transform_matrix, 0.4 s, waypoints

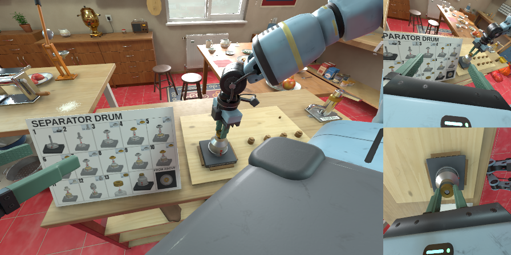R 391 -371 147, 2 2 -100, -94 34 -1, 29. L 415 55 336, 49 -79 -38, -82 -57 12, 110. Base. Head -38 44. Camera 160 -50 535, 57 -44 -69, -62 -79 0
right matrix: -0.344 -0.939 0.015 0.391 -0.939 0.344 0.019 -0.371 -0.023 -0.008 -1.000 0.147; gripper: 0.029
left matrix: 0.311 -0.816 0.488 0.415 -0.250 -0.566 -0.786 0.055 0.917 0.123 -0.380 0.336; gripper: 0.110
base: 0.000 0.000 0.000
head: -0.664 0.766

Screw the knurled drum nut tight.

right matrix: -0.589 -0.808 0.008 0.392 -0.808 0.589 0.015 -0.373 -0.016 0.002 -1.000 0.148; gripper: 0.018
left matrix: 0.311 -0.816 0.488 0.415 -0.250 -0.565 -0.786 0.055 0.917 0.123 -0.380 0.337
